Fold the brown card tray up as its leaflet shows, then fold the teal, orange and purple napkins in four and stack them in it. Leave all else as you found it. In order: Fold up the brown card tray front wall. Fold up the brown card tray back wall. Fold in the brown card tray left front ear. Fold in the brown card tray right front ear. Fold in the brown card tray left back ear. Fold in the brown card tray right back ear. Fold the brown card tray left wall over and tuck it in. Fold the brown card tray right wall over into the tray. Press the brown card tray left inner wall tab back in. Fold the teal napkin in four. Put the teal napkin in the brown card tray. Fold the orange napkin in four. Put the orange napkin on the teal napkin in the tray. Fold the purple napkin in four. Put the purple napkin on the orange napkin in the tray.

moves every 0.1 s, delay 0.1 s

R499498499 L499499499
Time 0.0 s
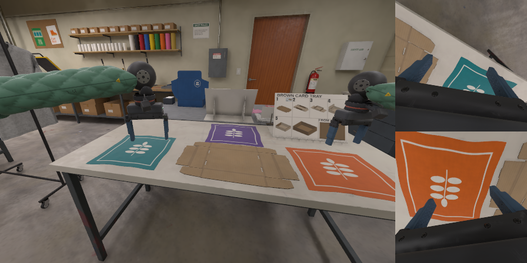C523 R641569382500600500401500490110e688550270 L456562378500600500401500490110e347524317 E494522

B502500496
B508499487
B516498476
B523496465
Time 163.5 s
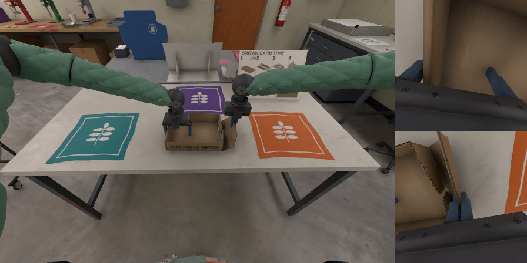C546 R542630386500600500600500497002e650535330 L475647388498600500600502497109e370533348 E500545

R492493500500500491500
hold
hold
R500498499
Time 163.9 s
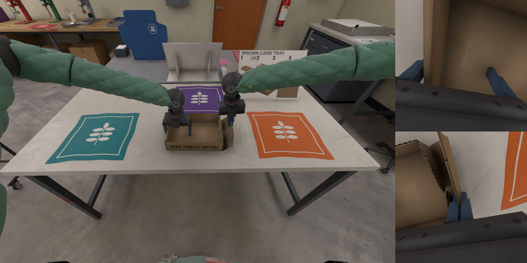C546 R540628386510599500599489497002e642530336 L475647388498600500600502497109e371533348 E500545

hold
R496495499500500497500
R493493499500500494500e480492513
R491492499500500493500
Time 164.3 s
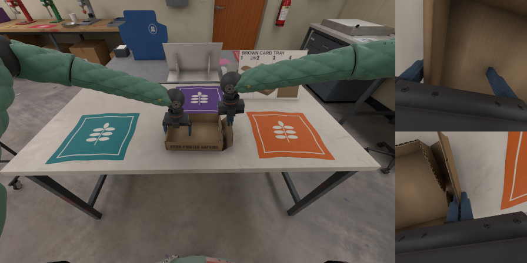C546 R539628386513599500599487497002e640529337 L475647388498600500600502497109e370533348 E500545

R489492499500500493500
R488491499500500494500
R489492499500500495500
R489494499500500495500
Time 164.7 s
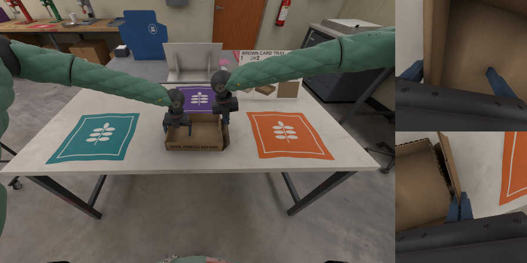C546 R535626386523597499597477497002e632525342 L475647388498600500600502497109e371533348 E500545

R490495499500500496500
R498496499500500499500
R508499499500500503500
R515501499500500508500
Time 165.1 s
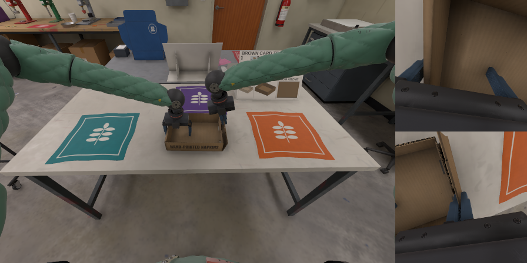C546 R533625386526597499597474497002e627524344 L475647388499600500600501497109e371533348 E500545

R517503499500500511500
R517504498500500511500
R514506498500500510518
R509501499500500506500
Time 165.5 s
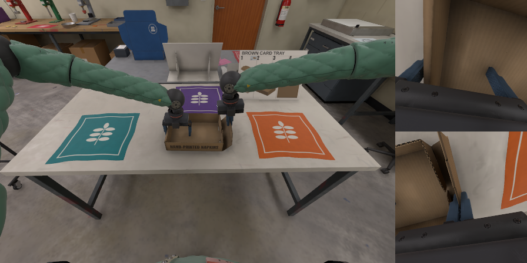C546 R539628386510600500599490497002e640529337 L475647388499600500600501497109e370533348 E500545

R505494499500500504530e506501495
R501483499500500506500e508500493
R500475499500500509508e514502488
R499471499500500511500
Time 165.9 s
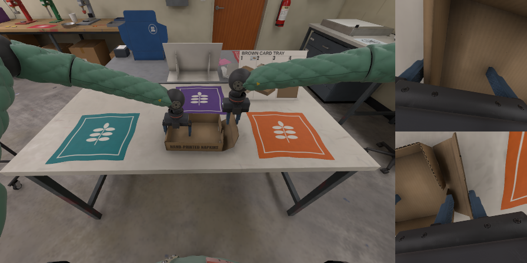C546 R541624386500600500600500497040e647530331 L475647388498600500600502497109e371533348 E500545

R499473499500500510500
R499483500500500506500
R499493500
hold
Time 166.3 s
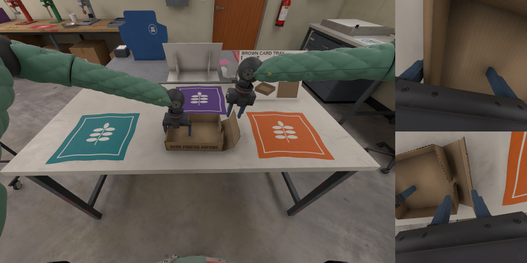C546 R541615387488599500599512497040e654530325 L475647388498600500600502497109e370533348 E500545

R499499499
hold
hold
R518502499500500506510
R536507499500500512520
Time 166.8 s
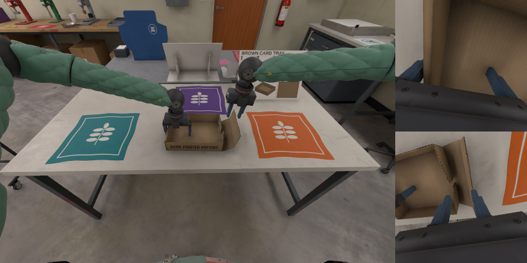C546 R541615386488599500599512497040e654530325 L475647388498600500600502497109e370533348 E500545

R544514498501500514500e537527461
R537519498501500514505e529524466
R520525499500500511500e518526480
R503528499500500508500e503522498
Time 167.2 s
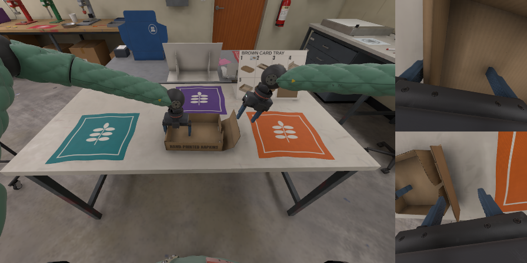C546 R557621386469595501595531498066e670540308 L474647388498600500600502497108e370533348 E500545

R491524500
R487518499
R486505499
R486494499
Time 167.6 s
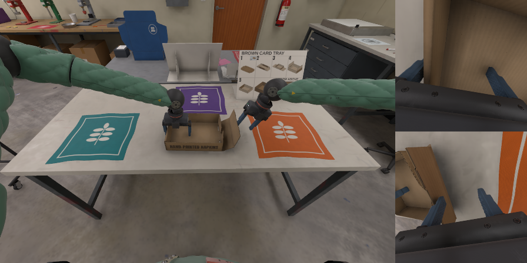C546 R555632386463593501593537498065e670546309 L474647388498600500600502497109e370533348 E500545

R483490499
R481491499
R479492499
R479494499
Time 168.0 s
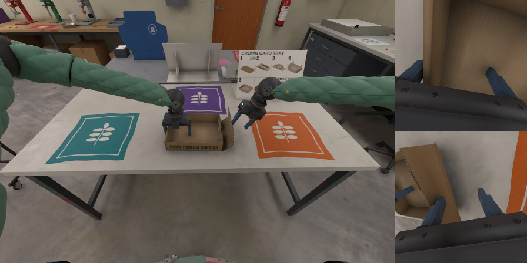C546 R549629386463593501593537497065e667545312 L474647388498600500600502497109e370533348 E500545

R480497499
R481499500e486499517
R482500500e485499517
R483501499
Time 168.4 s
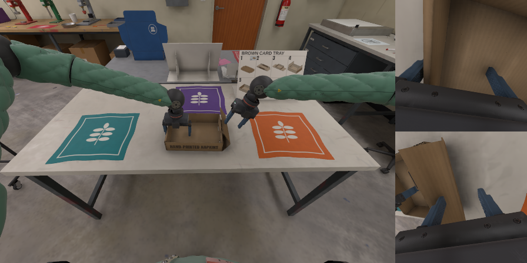C546 R541628387463593501593537497065e663544318 L475647388498600500600502497109e370534348 E500545

R485503499
R486504499
R492503499
hold
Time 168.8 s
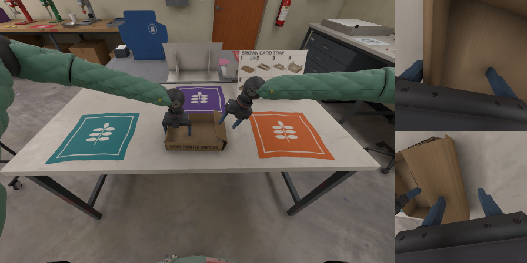C546 R535630387463593501593537497065e659544322 L475647388498600500600502497109e370533348 E500545

hold
R490498499500500499484
R482497499500500498487
R480498500500500497500
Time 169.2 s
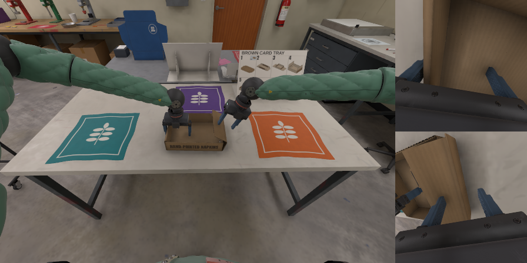C546 R531630387463593501593537497062e656543326 L474647388498600500600502497109e370533348 E500545

R484500500500500497500
R488502499500500496500
R491503499500500494500e482493516
R493504499500500493500
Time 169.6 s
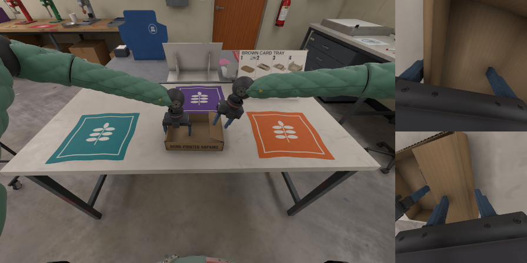C546 R526630387467595501594533497052e652542330 L475647388498600500600502497109e370533348 E500545

R495505499500500493500
R497506499500500493500
R498505499500500493497
R499505499500500493500
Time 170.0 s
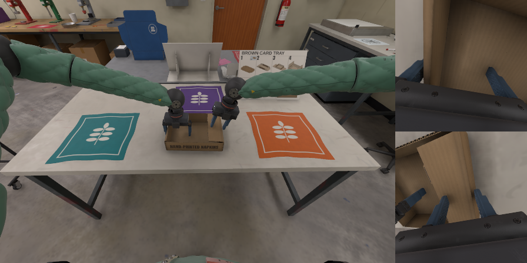C546 R525633387477597501597523497052e645539335 L475647388498600500600502497109e371533348 E500545

R499505499500500493500
R500506499500500492500
R500505499500500493500
R500505499500500493500
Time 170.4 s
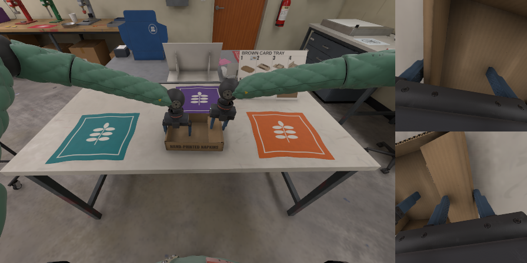C546 R524635387487599501599513497050e640537339 L475647388498600500600502497109e371533348 E500545

R501506499500500493495
R501506499499500493500
R501506499500500495500
R501504499500500497500
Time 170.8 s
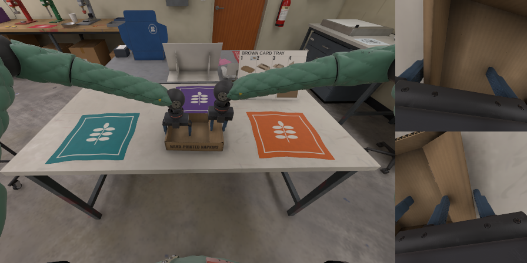C546 R525637387497600500600503497049e635535342 L475647388498600500600502497109e371533348 E500545

hold
hold
hold
hold
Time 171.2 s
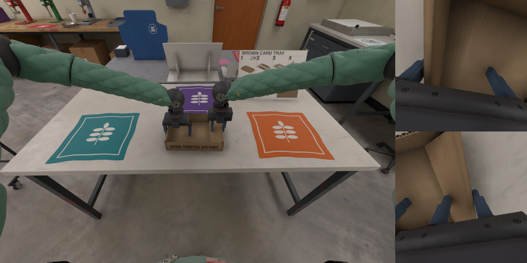C546 R525638387500600500600500497044e634535343 L475647388498600500600502497109e371533348 E500545

hold
R501503499500500500496
R502506499500500500492
R503507499
R502508499500500500491
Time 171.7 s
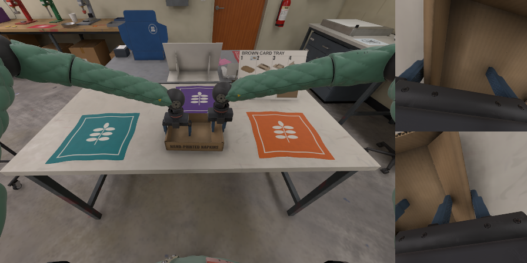C546 R526639387500600500600500497038e634535343 L475647388498600500600502497109e371533348 E500545

R502507499
R501507499500500500495
R502506499
R502505499500500501495e498505502
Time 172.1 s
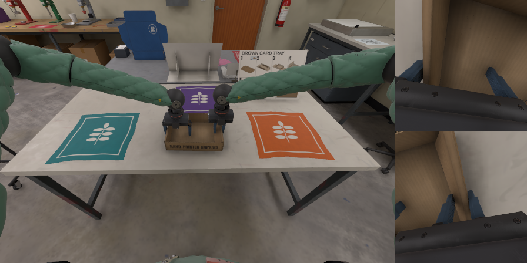C546 R527641387500600500600500497027e634536343 L475647388498600500600502497109e371533348 E500545

R502505499
R502505499
hold
hold
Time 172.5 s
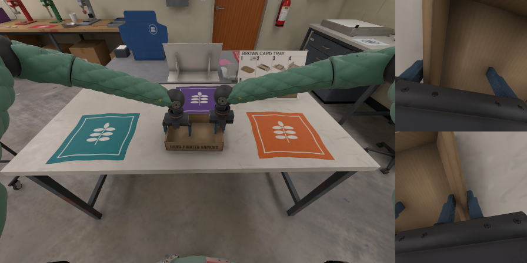C546 R527642387499600500600501497024e635537343 L475647389498600500600502497109e371534349 E500545

R501504499500500499507
R499503499500500499511
R498506499
R497509499500500500495
R500505499
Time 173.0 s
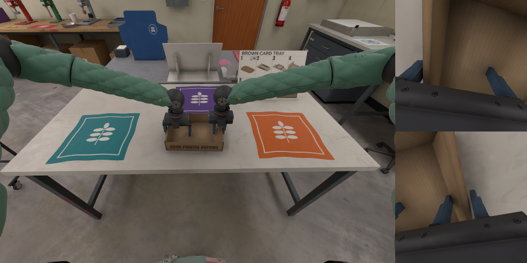C546 R527643387500600500600500497036e634537343 L475647388498600500600502497109e371534348 E500545

R503501499500500500476
R504498499
R504498499500500499490
R504498499500500498490
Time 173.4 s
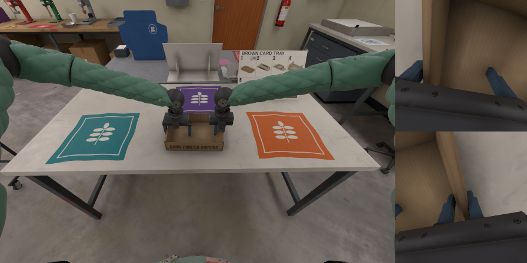C546 R527645387498600500600502497023e635538342 L475647388498600500600502497108e371533348 E500545

R499499499500500500490 L500498500500500500500
R498499499500500500490
R499499499500500499490
R500499499500500498491
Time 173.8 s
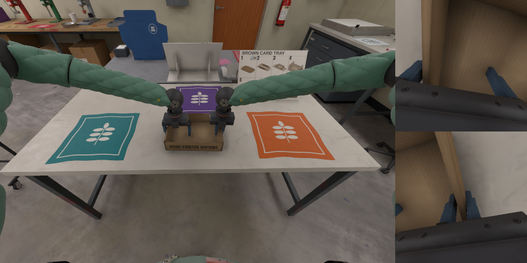C546 R527644387496600500600504497018e636539341 L475647388500600500600500497109e370534347 E500545

R500499499500500498491
R500499499500500499492
R500499499500500499492 L500499499
L498497499500500500487
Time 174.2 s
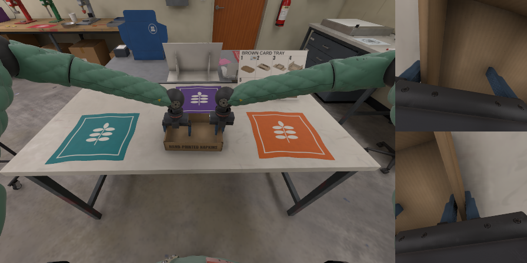C546 R527644386497600500600503497016e636539341 L475647388499600500600501497109e370533347 E500545

R500500499 L494494500
L490493500501500499473
L489495499
L490497498500500500479
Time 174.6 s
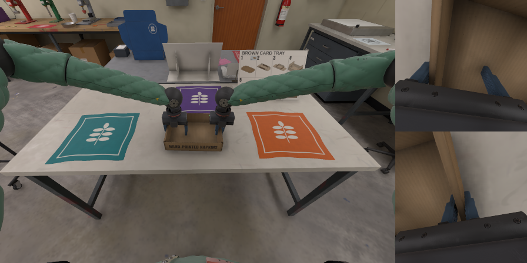C546 R528644386497600500600503497015e636539341 L472645388499600500600501497078e367533346 E500545

L490498499
L492498499500500500479
R500499499500500499490 L490498499
L491498499500500500479
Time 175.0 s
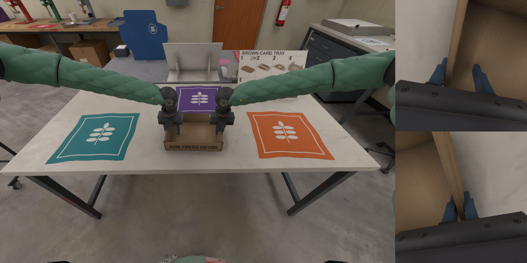C546 R528644387498600500600502497014e636539341 L467645388499600500600501497039e363533343 E500545

L490498500
R497499499500500501495 L494498499500500500480
R498499499500500501495
hold
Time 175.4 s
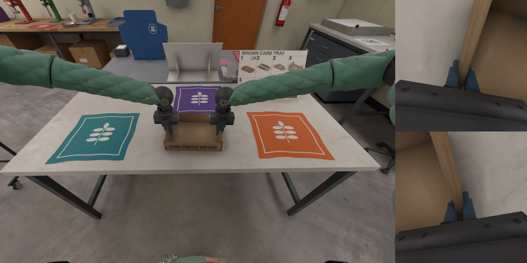C546 R528644387499600500600501497009e636538342 L463644388499600500600501497009e360533341 E500545

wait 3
R499499499 L501499499
R500499499501500500500
R501499499 L500499499
R502499499
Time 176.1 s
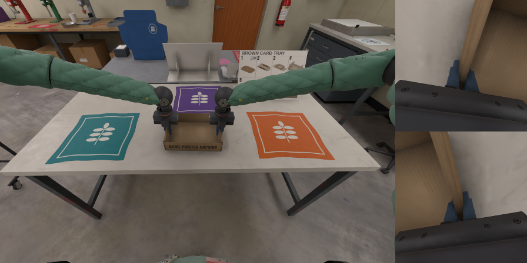C546 R528644386499600500600501497009e636538342 L463644388499600500600501497009e360533341 E500545

R503499499500500499500 L499499499
R504498499 L498499499
R504498499500500498500
R505498499 L496499500
R506499499 Le504501503
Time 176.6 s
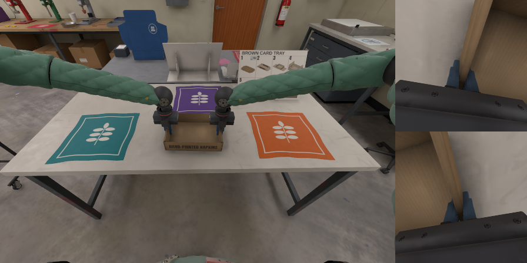C546 R528644386500600500600500497009e635538342 L463644388500600500600500497009e360533340 E500545

hold
hold
R505499499
hold
